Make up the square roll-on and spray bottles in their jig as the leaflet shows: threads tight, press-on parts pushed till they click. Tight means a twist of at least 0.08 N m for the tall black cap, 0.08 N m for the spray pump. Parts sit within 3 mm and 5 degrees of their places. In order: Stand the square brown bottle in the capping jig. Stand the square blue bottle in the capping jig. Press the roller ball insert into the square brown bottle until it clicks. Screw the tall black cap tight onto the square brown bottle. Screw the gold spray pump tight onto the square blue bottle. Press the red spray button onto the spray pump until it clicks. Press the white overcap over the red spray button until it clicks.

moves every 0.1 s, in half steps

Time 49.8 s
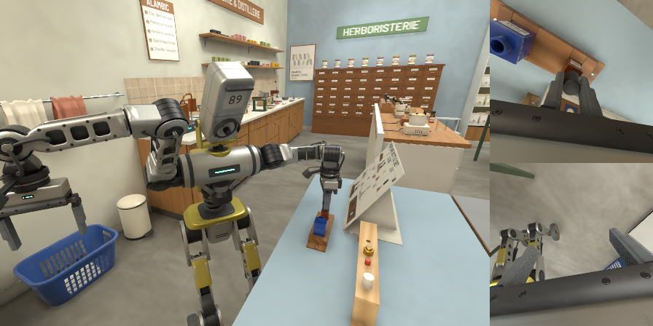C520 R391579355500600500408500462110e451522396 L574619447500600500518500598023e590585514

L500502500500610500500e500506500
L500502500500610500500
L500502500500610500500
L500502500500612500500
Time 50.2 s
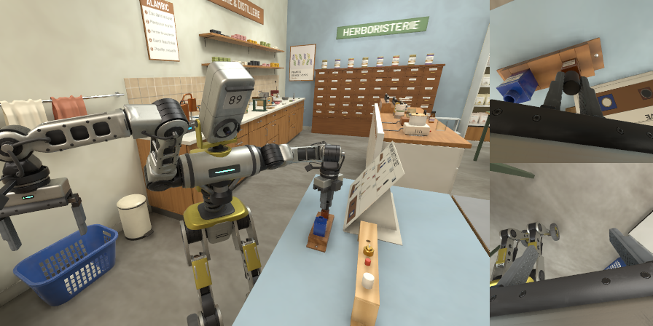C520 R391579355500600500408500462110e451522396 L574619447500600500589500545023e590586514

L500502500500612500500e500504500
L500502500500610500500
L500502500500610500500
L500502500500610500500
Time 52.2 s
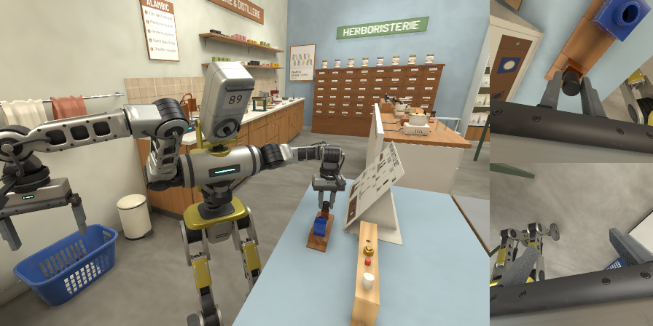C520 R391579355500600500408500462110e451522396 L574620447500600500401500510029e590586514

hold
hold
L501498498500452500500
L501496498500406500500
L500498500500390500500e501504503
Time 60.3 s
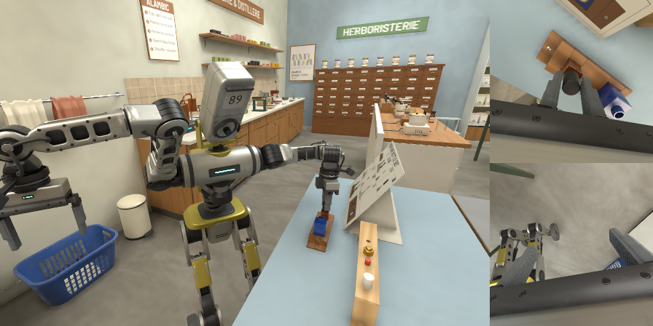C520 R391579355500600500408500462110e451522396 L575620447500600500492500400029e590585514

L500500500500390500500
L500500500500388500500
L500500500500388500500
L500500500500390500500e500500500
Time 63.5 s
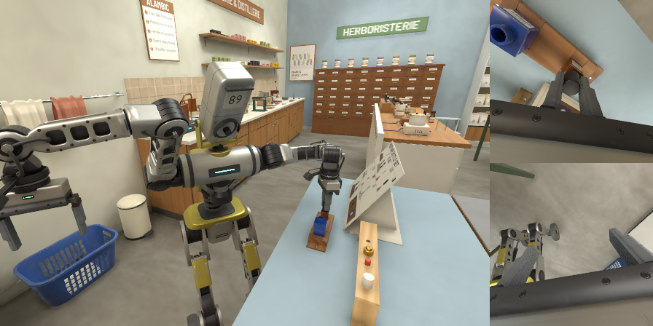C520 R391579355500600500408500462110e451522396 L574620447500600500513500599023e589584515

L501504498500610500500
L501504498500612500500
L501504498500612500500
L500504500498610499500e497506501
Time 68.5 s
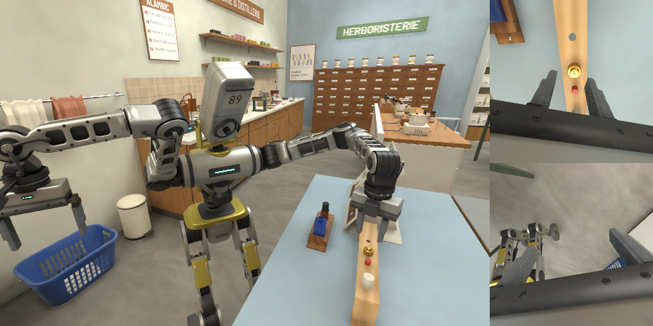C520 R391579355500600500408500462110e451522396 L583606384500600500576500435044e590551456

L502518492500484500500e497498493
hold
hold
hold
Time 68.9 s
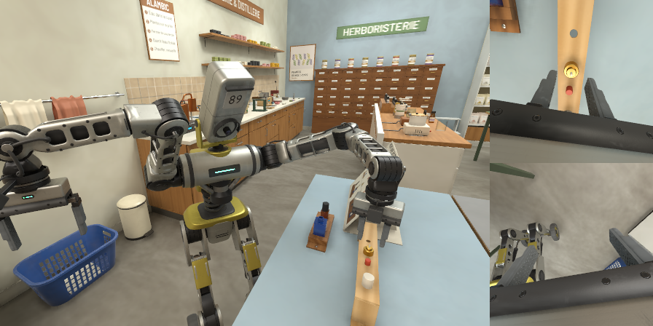C520 R391579355500600500408500462110e451522396 L584608383500600500580500440044e590551455

hold
L501520503500500500496
L502540504
L502546504
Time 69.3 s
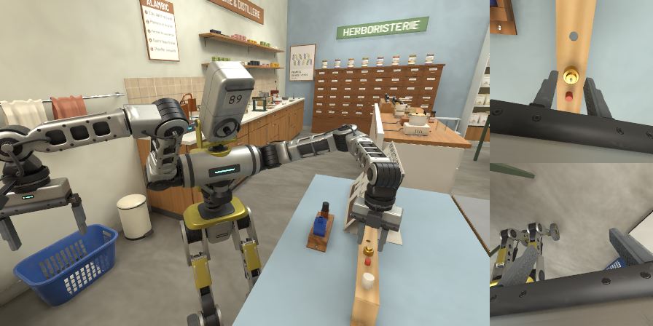C520 R391579355500600500408500462110e451522396 L584614383500600500580500440040e591553455

L499538502
L500522500
hold
L500500500
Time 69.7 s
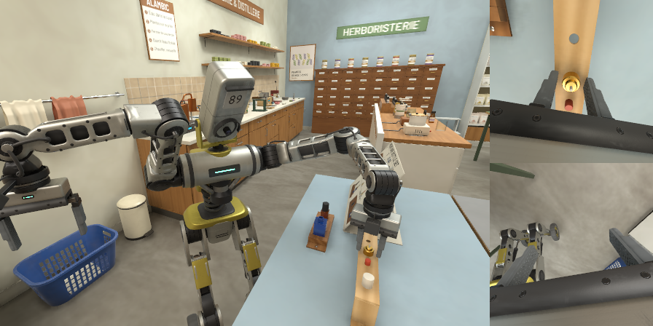C520 R391579355500600500408500462110e451522396 L584618383500600500580500440040e591555455

L500500500498500499479
hold
L500500500500500500500
hold
hold
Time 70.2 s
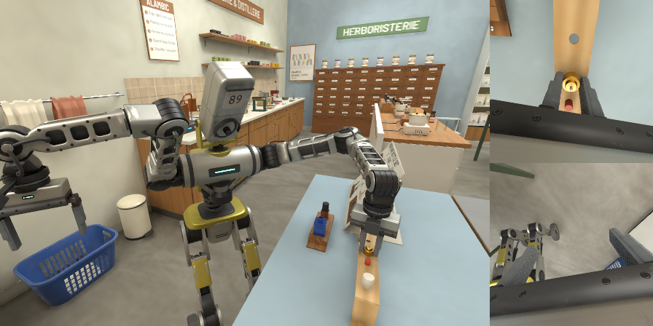C520 R391579355500600500408500462110e451522396 L584618383500600500580500440026e591555455

L500498500500500500492
hold
hold
hold
L500476500
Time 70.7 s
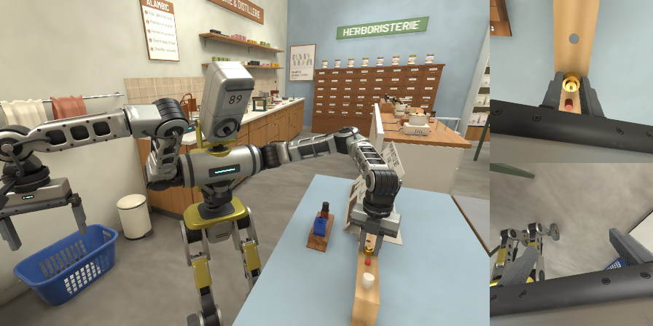C520 R391579355500600500408500462110e451522396 L584618383500600500580500440026e591555455

L500448500
L498430499e490472501
L499426502500496500500e487466502
L497432505500474500500
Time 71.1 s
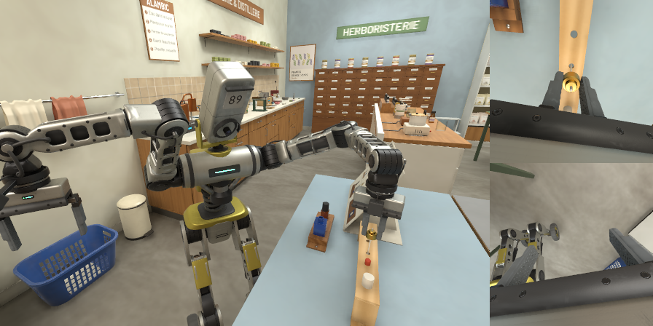C520 R391579355500600500408500462110e451522396 L584602384500600499582500443026e590550456

L495444509500450500500
L490460520502428501500
L484472530502414501500e499480525
L480482537500410500500e500480535
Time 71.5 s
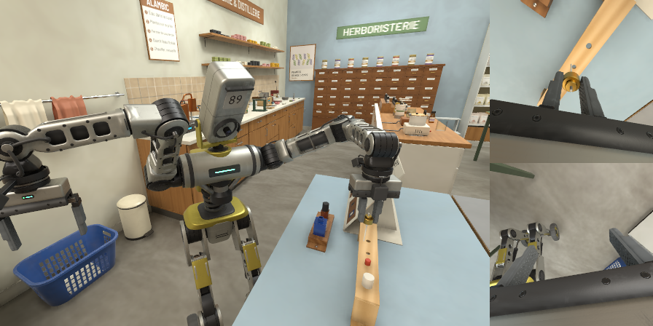C520 R391579355500600500408500462110e451522396 L581594389500600500600500496025e589545459

L477486542500410500500e502484539
L476492547502408501500e505490543
L475494548502408501500e505492543
L473496552500408500500e510508541
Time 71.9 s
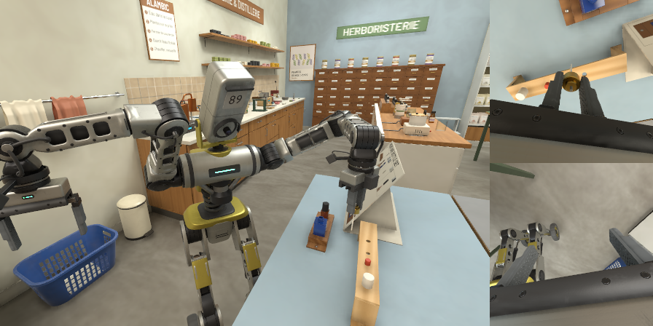C520 R391579355500600500408500462110e451522396 L576592399500600500580500561025e590542468

L472498553500408500500
L472500553501408503500
L471500552501408503500
L472500553500408500500e508516537
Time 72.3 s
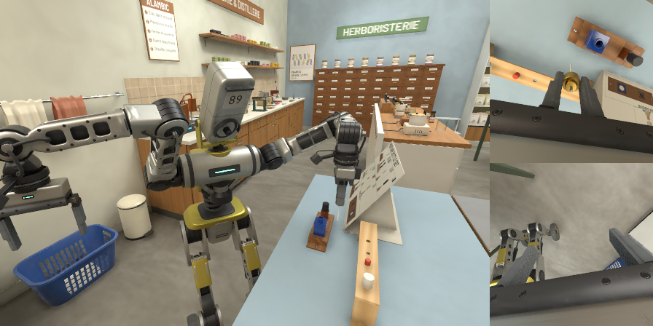C520 R391579355500600500408500462110e451522396 L570592411500600500522500597025e592545478

L473500552500410500500
L474502550502410501500e509524531
L475506548502408501500e508526529
L479514539502412501500e505520526
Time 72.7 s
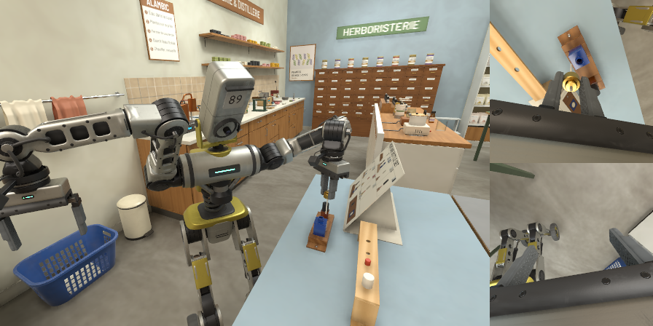C520 R391579355500600500408500462110e451522396 L565593420500600500464500593025e594550485

L485518528500422500500e502514520
L491520515500450500500e502510513
L497518505500478500500
hold
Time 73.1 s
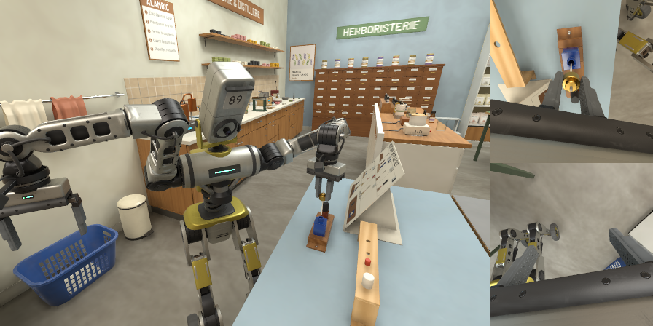C520 R391579355500600500408500462110e451522396 L563597424500600500430500572026e594552488

hold
L500500500
hold
L500502500
L500506500
L502514501
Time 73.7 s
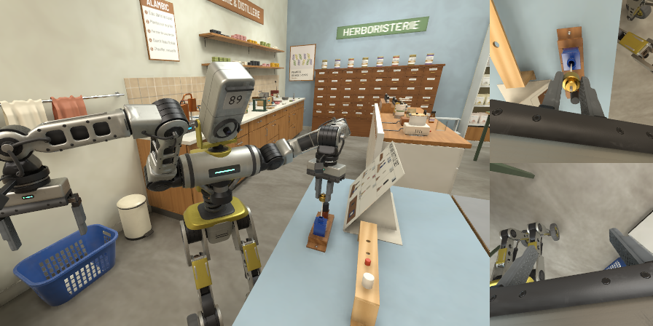C520 R391579355500600500408500462110e451522396 L563598424500600500430500572026e594553488

L502536501
L500556500
L500566500e510532499
L500564500
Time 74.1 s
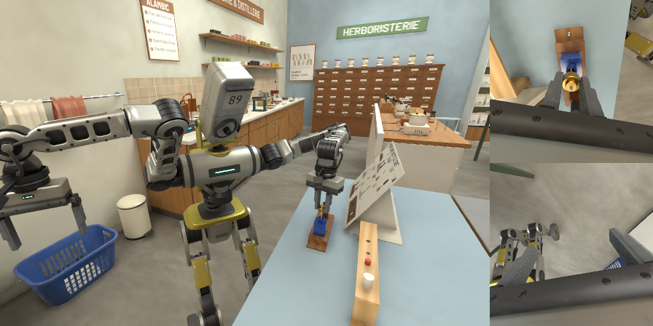C520 R391579355500600500408500462110e451522396 L563610425500600500431500572026e596558488

L500548500
L499528502
L499516502
L500512500
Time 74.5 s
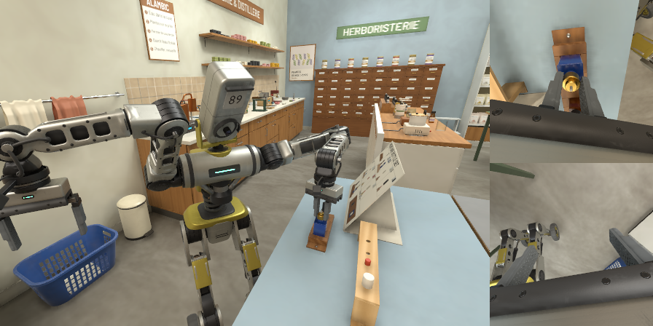C520 R391579355500600500408500462110e451522396 L563616425500600500430500572026e597561488

hold
hold
L500502500500546500500
L500504500500592500500
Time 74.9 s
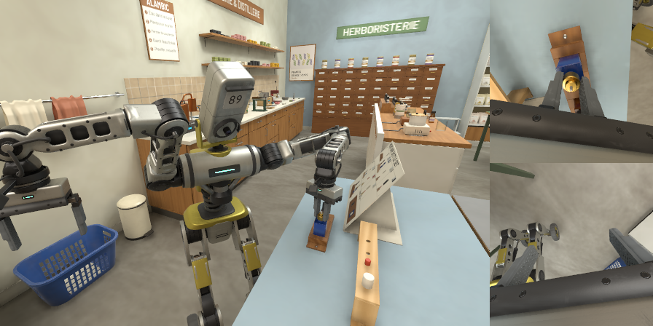C520 R391579355500600500408500462110e451522396 L563617425500600500449500586026e597561488

L499504502500610500500
L500504500500612500500
L500504500500612500500
L500504500500612500500
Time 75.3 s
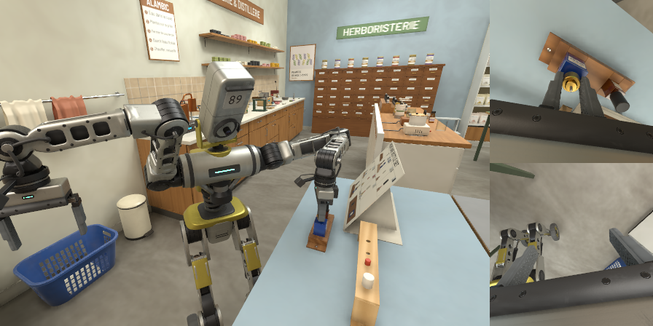C520 R391579355500600500408500462110e451522396 L563617425500600500529500596026e597563488

L500504500500612500500e500502500
L502504501500612500500
L502504501500612500500
L500504500500612500500e500500500
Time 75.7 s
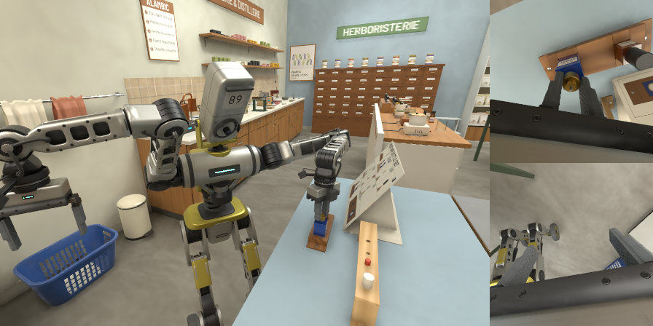C520 R391579355500600500408500462110e451522396 L563617425500600500585500552026e597564488

L500504500500612500500
L500504500500612500500
L500504500500612500500
L500504500500612500500e498498499
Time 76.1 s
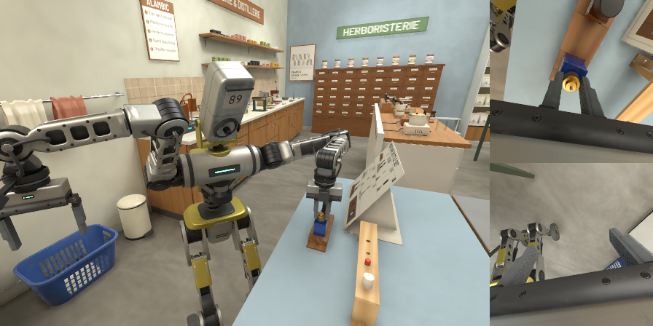C520 R391579355500600500408500462110e451522396 L563617425500600500592500462026e597565489

L500504500500612500500
L500504500500612500500
L500504500500612500500
L500504500500612500500
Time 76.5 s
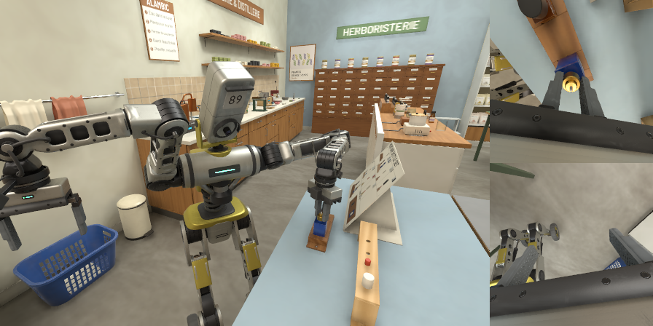C520 R391579355500600500408500462110e451522396 L563617425500600499534499406026e597565489

L500504500501612498500e499496497
L500504500501612498500
L500504500500612500500
L500504500502612501500
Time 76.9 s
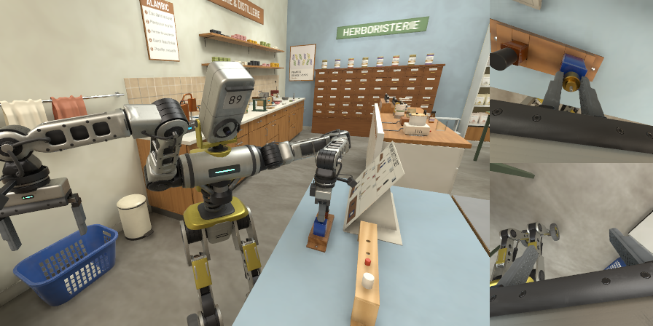C520 R391579355500600500408500462110e451522396 L563617425500600500453500412025e597565488

L500504500500612500500
L500504500500612500500e500500500
L500504500500612500500
L497504501500612500500
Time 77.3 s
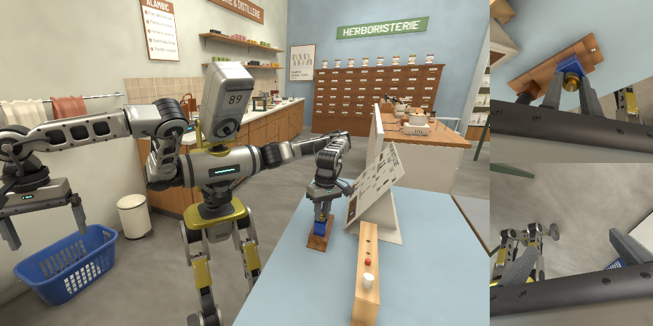C520 R391579355500600500408500462110e451522396 L563617424500600500406500465025e598565488

L499504502500612500500
L499504502500604500510e499496502
L500504500500566500506
hold
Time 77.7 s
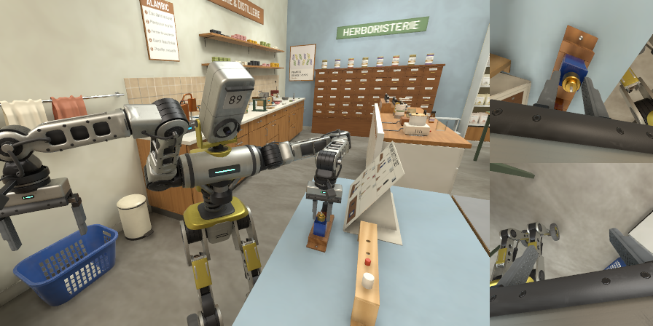C520 R391579355500600500408500462110e451522396 L563618424500600500406500535031e598565488

hold
L500498500
hold
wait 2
L500498500500454500500
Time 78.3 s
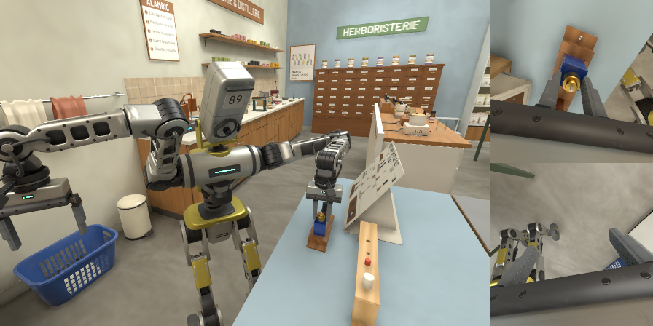C520 R391579355500600500408500462110e451522396 L563617424500600500405500530031e598565488

L500498500500408500500
L500498500500390500500
L502500501500390500500
L502500501500390500500e499496502
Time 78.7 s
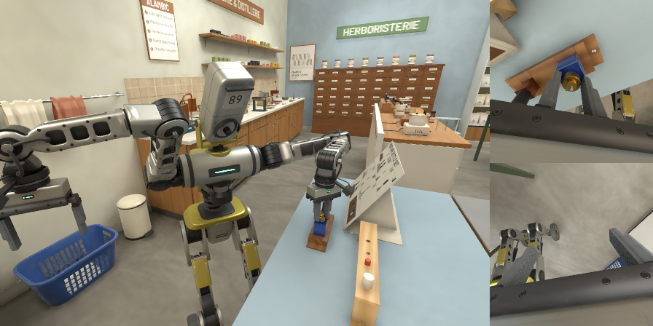C520 R391579355500600500408500462110e451522396 L563617425500600500412500452031e598566488

L500500500500388500500
L500500500500388500500
L501502503502390501500
L501500503500390500500e497492501
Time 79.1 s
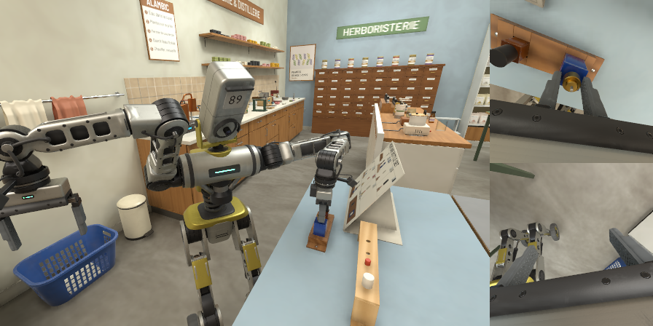C520 R391579355500600500408500462110e451522396 L563617425500600500478500403031e598565488

L500498500500388500500
L500498500500390500500
L499502502500390500500
L499502502500388500500
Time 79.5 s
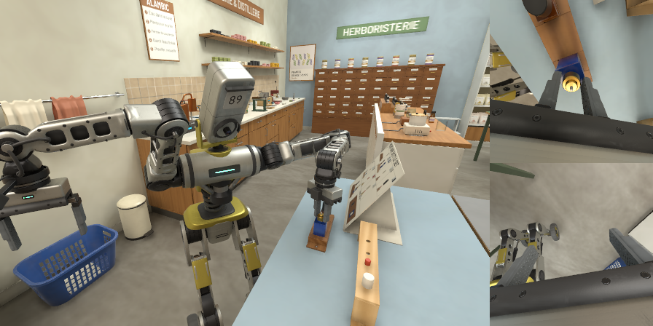C520 R391579355500600500408500462110e451522396 L563617425500600500557500418031e597565488

L500500500500388500500e499492502
L500500500500390500500
L498500499500390500500
L497500501500390500500
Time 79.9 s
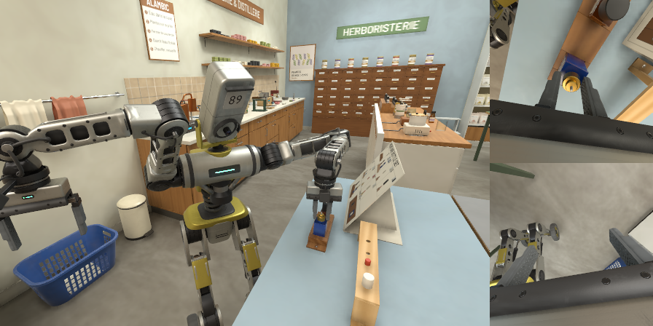C520 R391579355500600500408500462110e451522396 L563617425500600500599500488031e597564488

L500500500500388500500
L500500500499388502500e497494501
L500500500499390502500
L498500499500390500500
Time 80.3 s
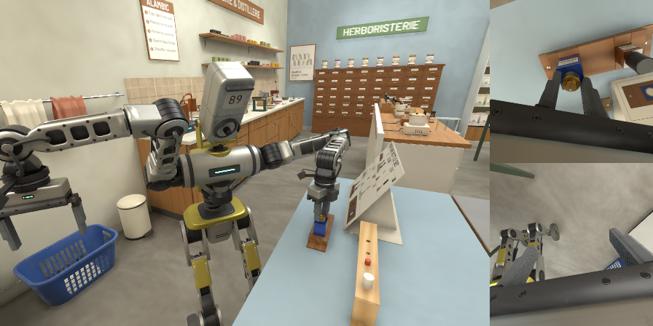C520 R391579355500600500408500462110e451522396 L563617425500600500582500557031e597563489

L498500499500388500500
L501500498500388500500
L500500500500390500500e499494502
L500500500500390500500
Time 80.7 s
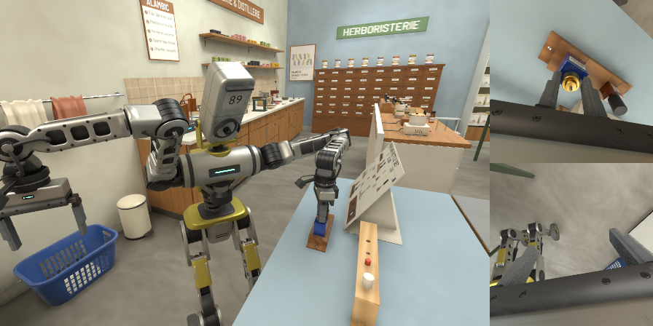C520 R391579355500600500408500462110e451522396 L563617425500600500502500600031e597563488

L498498499500396500500
L500500500500436500500
L501500498500478500500
hold
